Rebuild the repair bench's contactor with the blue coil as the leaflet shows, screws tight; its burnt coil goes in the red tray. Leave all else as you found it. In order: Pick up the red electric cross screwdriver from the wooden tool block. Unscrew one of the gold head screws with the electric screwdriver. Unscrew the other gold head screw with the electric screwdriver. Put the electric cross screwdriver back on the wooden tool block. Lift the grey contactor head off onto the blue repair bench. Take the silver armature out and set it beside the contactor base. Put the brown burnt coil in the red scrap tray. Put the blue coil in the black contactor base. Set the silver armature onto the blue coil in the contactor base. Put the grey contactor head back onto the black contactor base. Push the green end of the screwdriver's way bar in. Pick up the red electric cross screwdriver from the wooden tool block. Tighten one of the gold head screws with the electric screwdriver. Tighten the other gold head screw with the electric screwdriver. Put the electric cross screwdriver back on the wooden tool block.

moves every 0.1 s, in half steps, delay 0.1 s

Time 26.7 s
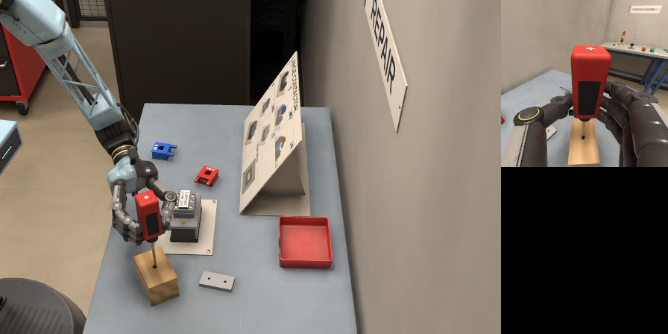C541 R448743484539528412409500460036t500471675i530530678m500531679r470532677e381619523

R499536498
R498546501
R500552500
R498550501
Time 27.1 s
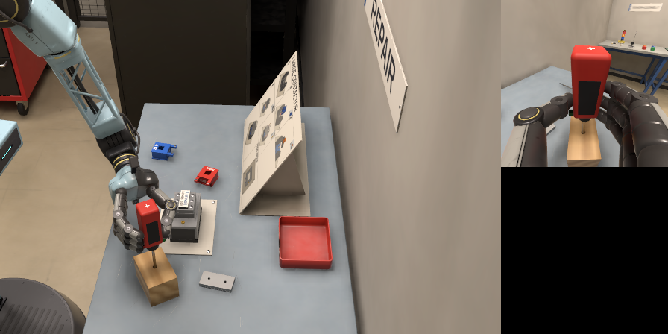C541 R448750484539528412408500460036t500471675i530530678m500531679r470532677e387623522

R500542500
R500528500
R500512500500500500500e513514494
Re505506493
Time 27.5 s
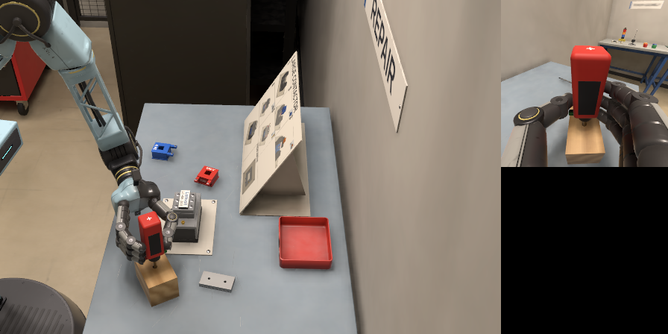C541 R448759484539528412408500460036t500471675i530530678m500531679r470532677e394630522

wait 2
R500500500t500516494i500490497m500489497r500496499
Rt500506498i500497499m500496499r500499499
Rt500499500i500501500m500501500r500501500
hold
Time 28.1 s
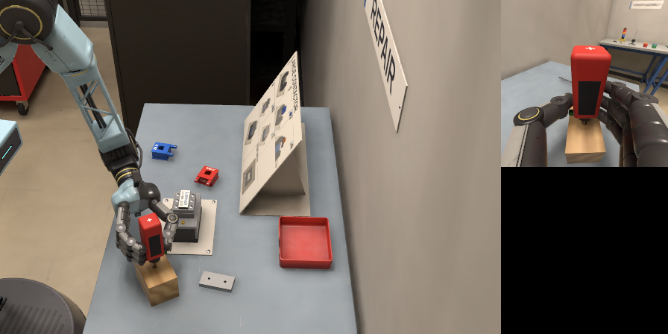C541 R448759484539527412408500460037t500471675i530531679m500532679r470533677e395630522

Rt500499500r500501500
Ri500501500m500501500
Rt500497500i500503500m500503500r500503500
Rt500491500i500507500m500507500r500507501
Ri500505500m500505500
Rm500502499
Rr500501500
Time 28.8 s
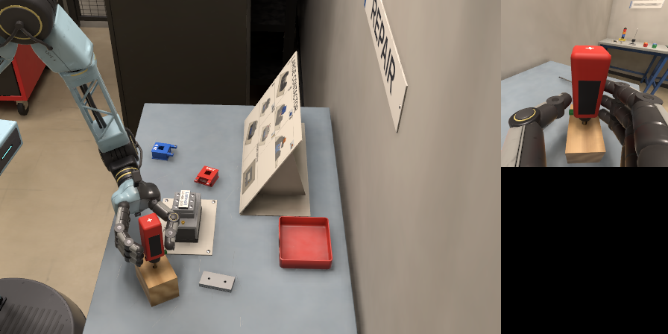C541 R448759484539528412408500460053t500462675i530538679m500538679r470540678e395630522

Ri500500499r500499500
Rr500498500
Rr500497500
hold
R498498504t500497500i500502500m500503500r500501500
R489494522t500494500i500506500m500506500r500506500
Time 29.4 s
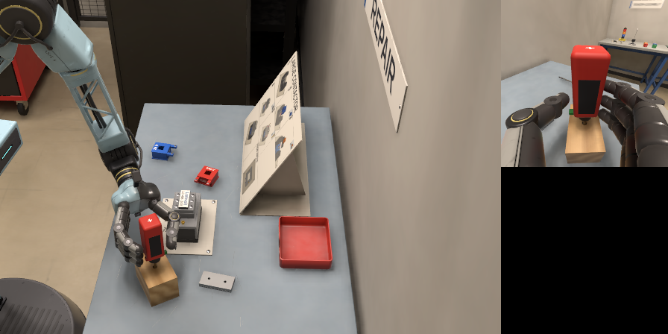C541 R448759484539528412408500460054t500460675i530538678m500538678r470538678e395630522

R479488543t500491500i500509500m500508500r500509500
R471484560500506500500r500507500
R472484564503514500500i500504500m500504500
R485488551510532502500
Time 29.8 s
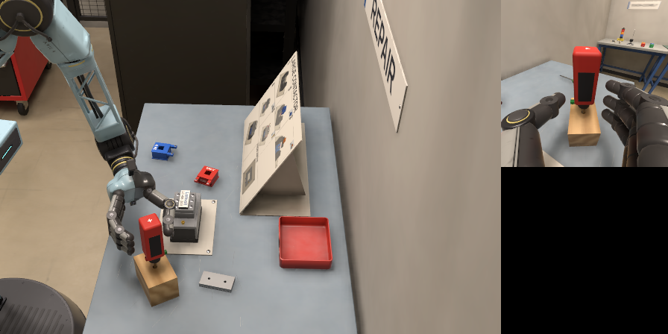C541 R443757493537528411408500462069t500452675i530546678m500545678r470546678e393629526

R496492537517548502500e501502502
R508494522520560499500e509512485
R514498514520562496500e516518479
R517498514521562491500e515518477
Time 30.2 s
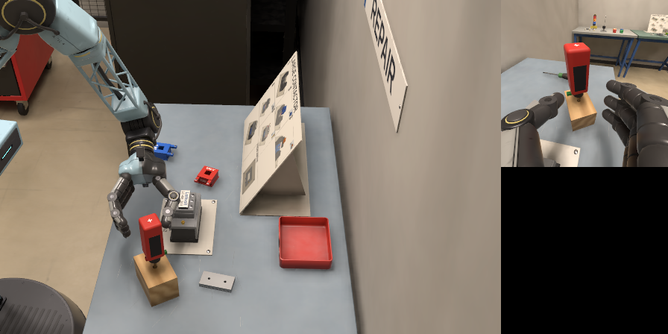C541 R442755500507538408400503494072t500451675i530547678m500546678r470547678e393628528

R516496513521560485500e514514476
R516494513520560481500e508512472
R516492513521560478500
R514494514519560476500
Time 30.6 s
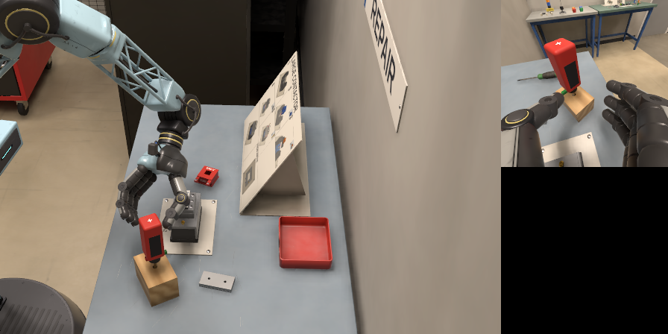C541 R445755504472554421410512541072t500451675i530547678m500546678r470547678e396632522

R514492514518558475500
R513492513518558475500
R513492513517558473500
R513492513517558473500
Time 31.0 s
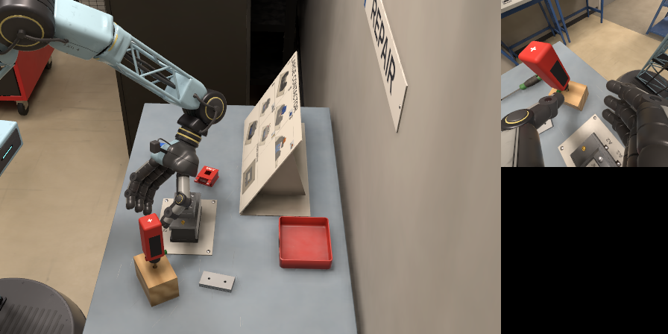C541 R447753507457567440432519571072t500451675i530547678m500546678r470547678e395632518

R513492515518556472500
R511494514517558470500
R510492515516558472500
R510494515514558473500
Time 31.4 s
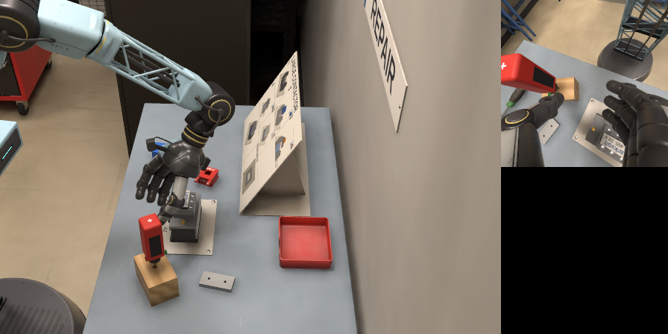C541 R449752512453583471474519595072t500451675i530547678m500546678r470547678e390628511

R511494517511560473500
R511496517510560474500
R511498517508560475500
R512500518505562475500
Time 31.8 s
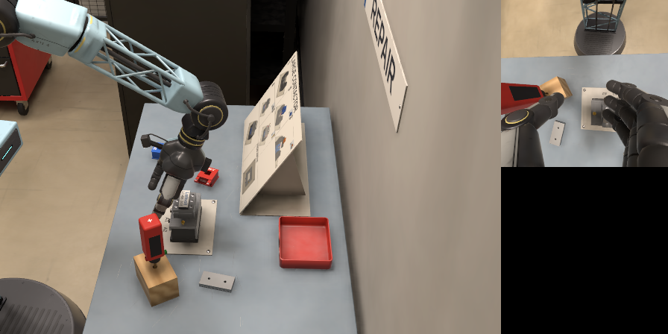C541 R451752516461591491511514598072t500451675i530547678m500546678r470547678e385625508

R512500518502562475500
R512500521499562477500
R513502523499562480500
R516506523496562483500
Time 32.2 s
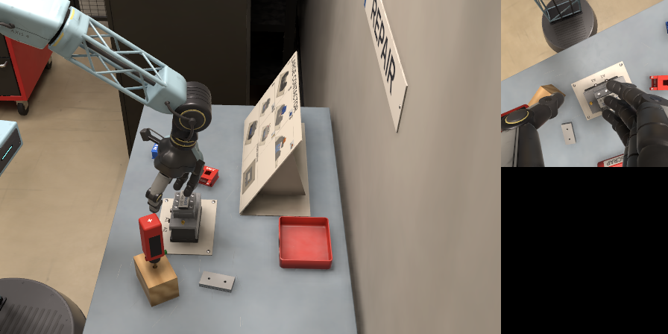C541 R454752520476597506554508584072t500451675i530547678m500546678r470547678e378619508

R516506523493562485500
R516508526490562488500
R514510527488562489500
R516510526487562490500
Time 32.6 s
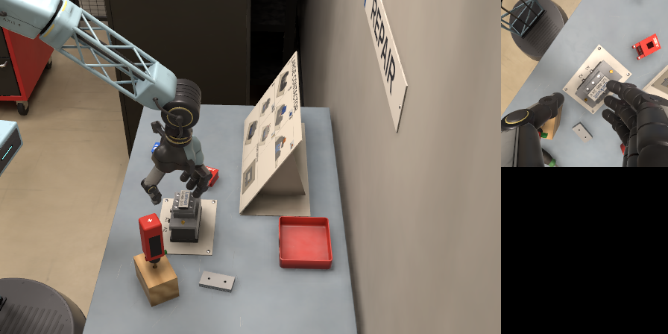C541 R458754526490599508588505548072t500451675i530547678m500546678r470547678e373615515

R516510526487562490500
R519514526488560492500
R516522523488554492500
R511538517491538495500
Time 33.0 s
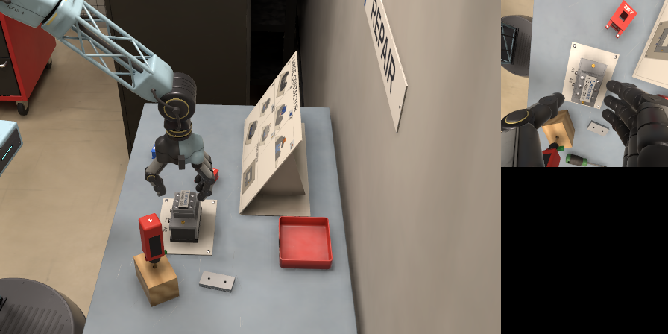C541 R461757531498600502600502507072t500451675i530547678m500546678r470547678e374614524

R505552509495520497500
R501552502499508498500
R500546500e525516492
R498536501
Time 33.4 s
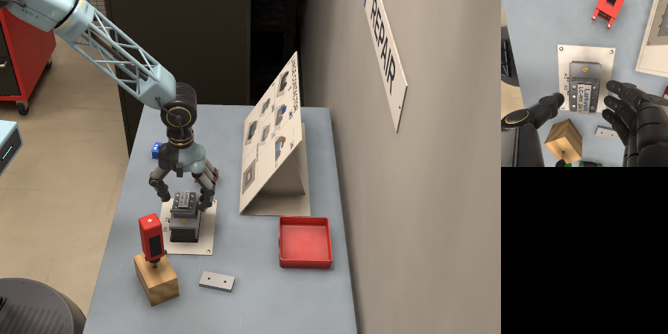C541 R462767532500600500600500497072t500451675i530547678m500546678r470547678e380618526

R498530501
R500518500
hold
hold
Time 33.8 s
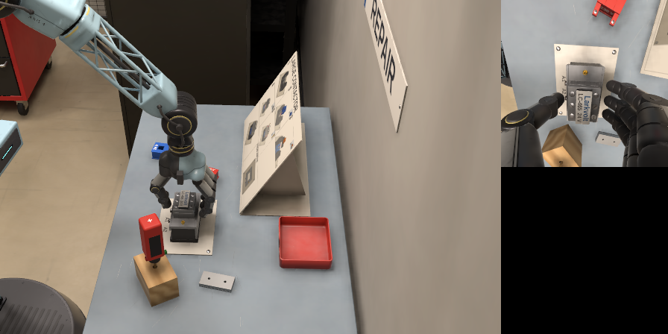C541 R462771532500600500600500497072t500451675i530547678m500546678r470547678e382619526

hold
Rt500502500i500498500m500498500r500498500
Rt500505500i500495500m500495500r500495500
hold
Rt500505500i500495500m500495500r500495500
Rt500505500i500495500m500495500r500495500
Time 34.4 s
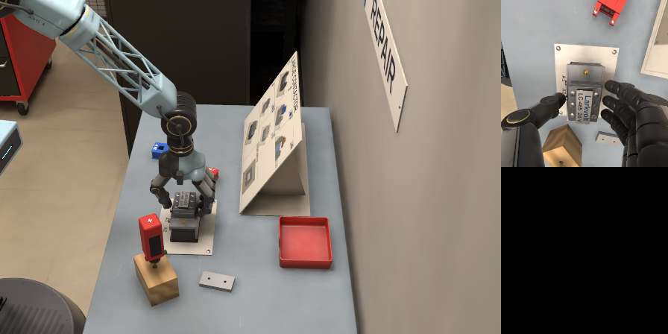C541 R462771532500600500600500497065t500454675i530543678m500543678r470543678e382619526

Rt500505500i500495500m500495500r500495500
Rt500504500i500495500m500495500r500495500
Rt500504500i500495500m500495500r500495500
Rt500504500i500495500m500495500r500495500
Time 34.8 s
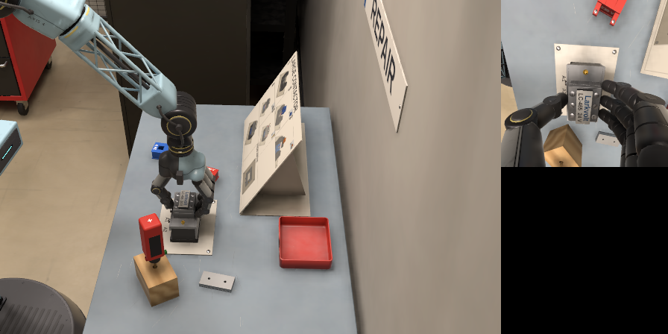C541 R462771532500600500600500497055t500459675i530537678m500537678r470538678e382619526

Rt500504500i500495500m500495500r500495500
Rt500499500i500501500m500500501r500495500
Rt500504500i500499500m500499500r500499500
Rt500512498i500495499m500495499r500496499
Rt500519495i500490498m500490497r500492498
Rt500519494r500490497
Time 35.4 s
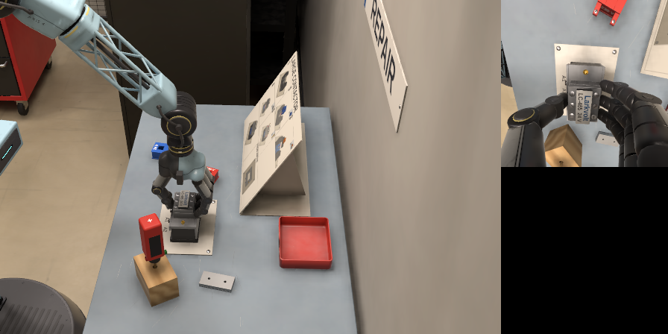C541 R462771532500600500600500497047t500463676i530534678m500533678r470533678e382619526

Rt500520494i500489497m500489497r500488497
Rt500519495
hold
Ri500489498
hold
R500494500
R500490500
R500486500
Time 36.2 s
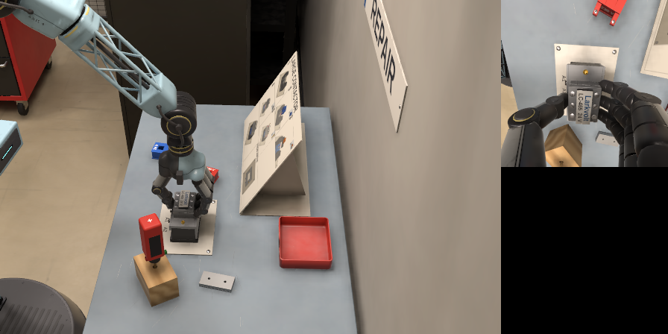C541 R462771532500600500600500497046t500463675i530533678m500533678r470533678e382619526

R500486500
R500490500
R500492500
hold
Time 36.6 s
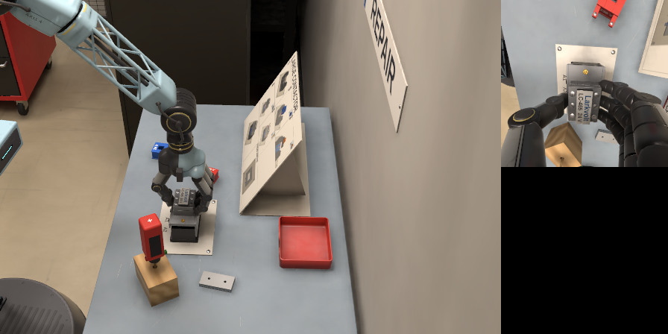C541 R462769532500600500600500497046t500463675i530533678m500533678r470533678e381618526

hold
R500474500
R502450499
R503428497499500498500
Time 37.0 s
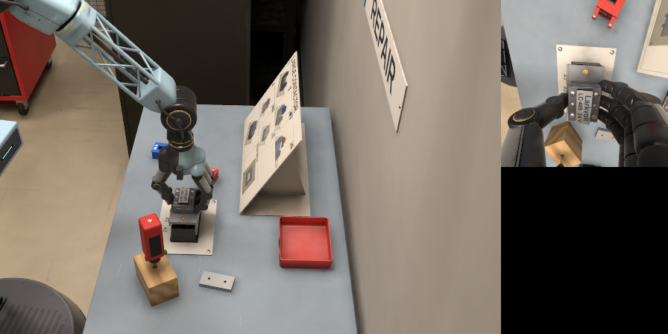C541 R462766532500600500600500497046t500463675i530533678m500533678r470533678e380618526

R512428495499500496500
R541446487500500490500
R571472476500500482500
R590496468499500477500
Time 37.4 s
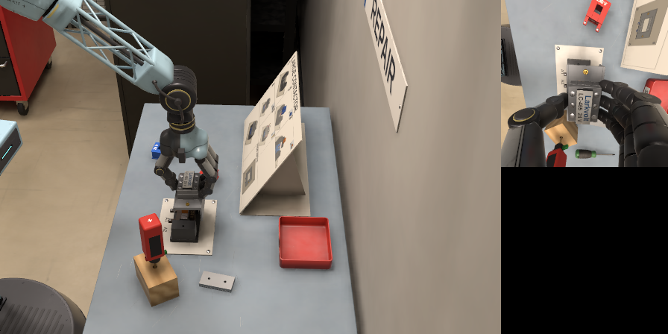C541 R467753531505600500600495497046t500463675i530533678m500533678r470533678e373613526

R594506467500500474500
R585520471498500473500
R575540475498500473500
R554560481498500476500
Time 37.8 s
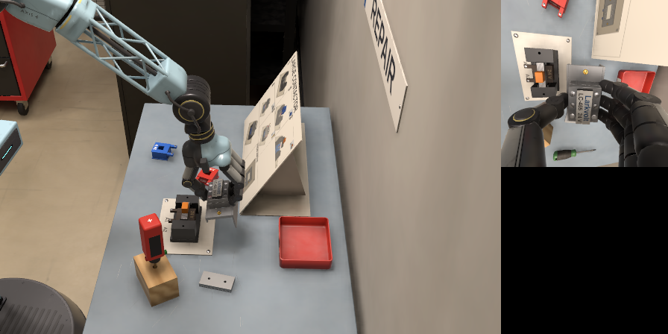C541 R486756525522598500598478497046t500463675i530533678m500533678r470533678e379617524

R535572486499500477500
R521578491499500480500
R514574491499500483500
R509560495500500487500
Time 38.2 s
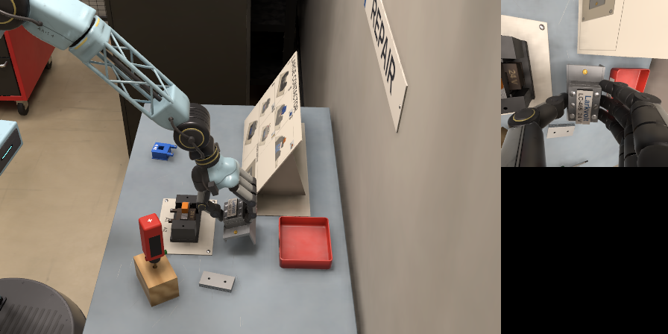C541 R494770522535594499594465497046t500463675i530533678m500533678r470533678e387624522

R504544499500500490500
R500530500
R498522501
R499512498
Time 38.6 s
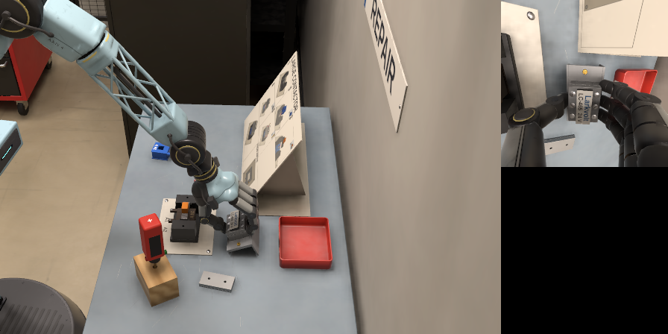C541 R495779522540592499592460498046t500463675i530533678m500533678r470533678e392628522

hold
hold
R500500500t500510498i500494499m500495499r500494499
Rt500501500i500499500m500500501r500500501
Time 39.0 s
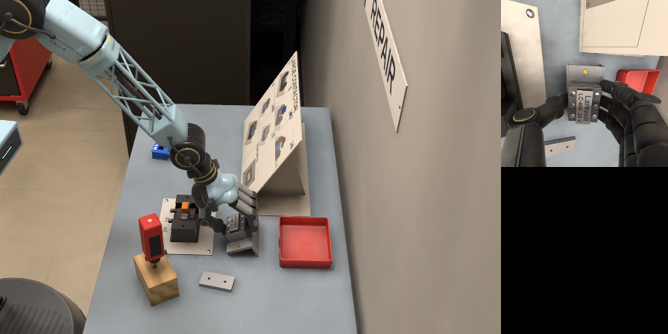C541 R495780521540592499592460498047t500463675i530533678m500533678r470533678e393629522

Rt500499500i500501500m500501500r500501500
hold
Rt500499500i500501500m500501500r500501500
Ri500501500m500501500r500501500
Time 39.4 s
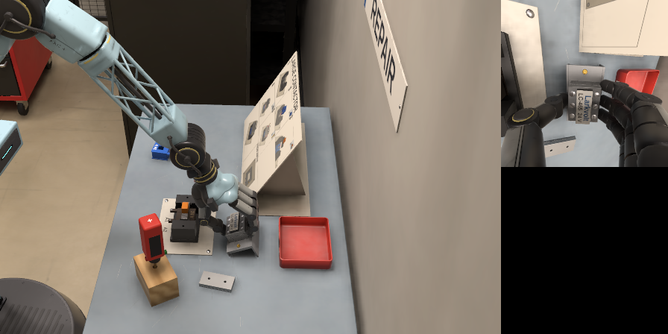C541 R495780521540592499591460498050t500461676i530535678m500535678r470534678e393629522

Rt500495500i500505500m500506500r500505500
Rt500491500i500509500m500509500r500509500
hold
Rt500496500
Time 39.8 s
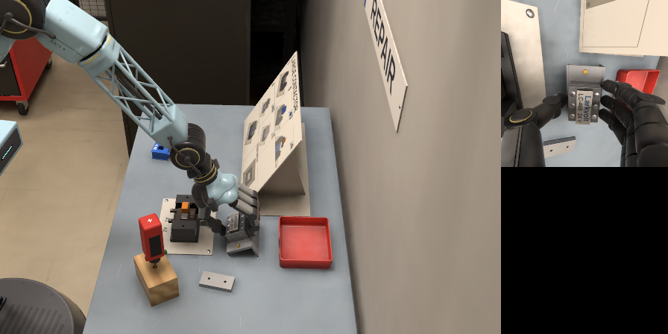C541 R495780521540592499592460498062t500456676i530541678m500541678r470541678e393629522

hold
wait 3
R492478499t500503500i500496500m500496500r500496500
R480456501t500507500i500493500m500493500r500493500
R462440508501500504500t500510500i500490500m500490500r500490500
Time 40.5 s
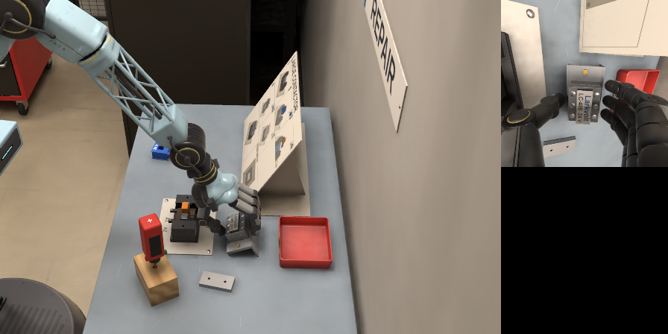C541 R494778521540591499591460498064t500455676i530542678m500542678r470542678e390626522

R446442513500500510500t500512500i500489500m500489500r500489500
R431448523501500520500t500512500i500489500m500489500r500489500
R414456531502500527500t500505500i500494500m500494500r500494500
R408462536501500530500t500505500i500496500m500496500r500496500
